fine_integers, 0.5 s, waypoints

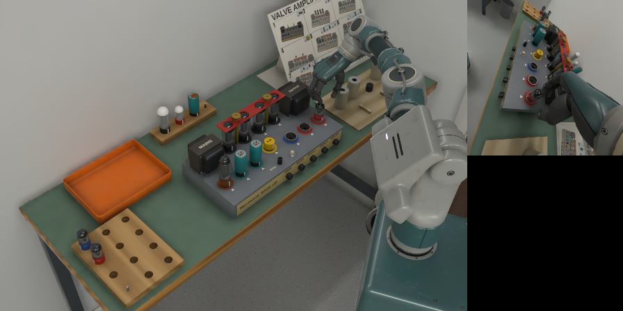R 305 -717 139, 2 0 -100, 76 65 2, 35, tips 15 21 124, 23 70 124, 6 72 125, -10 40 66, -22 40 59. Base. Camera 151 604 1175, 23 -67 -70, -95 -32 0
30452,-71666,13903,13118,28395,162,3463,1512,2124,12379,2337,6968,12425,631,7206,12488,-982,4031,6603,-2157,3956,5907,0,0,0

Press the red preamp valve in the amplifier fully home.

30135,-71587,12055,13152,28468,-31,3688,1512,2125,12478,2427,7520,12669,635,7215,12487,-987,4023,6532,-2136,3953,5877,4,-2,5
